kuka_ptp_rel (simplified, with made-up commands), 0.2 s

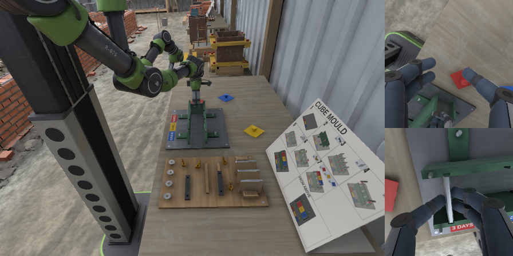R joints -61 33 53 18 -59 145, 365 322 930, 0 -14 -99, 1 -99 14, 6, tips 0 -12 145, 12 11 147, -12 11 147. L joints 68 -11 124 24 -80 145, 254 529 1012, 0 0 -100, 87 50 0, 39, tips 0 29 145, 12 -27 147, -12 -28 147. Torso joints 772. Base. Camera 390 -656 1500, -5 80 -60, 100 2 -6

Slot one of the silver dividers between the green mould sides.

R: PTP_REL {A1 0.16, A2 -1.03, A3 5.26, A4 -0.61, A5 -4.06, A6 1.25}
R: GRIP(17.9)
R: SET_thumb({thumb_x 0.0, thumb_y -7.7, thumb_z 0.3})
R: SET_index({index_x 0.0, index_y 7.5, index_z 0.3})
R: SET_middle({middle_x 0.0, middle_y 7.5, middle_z 0.3})
L: PTP_REL {A1 0.03, A2 -0.07, A3 0.10, A4 0.02, A5 -0.01, A6 -0.02}
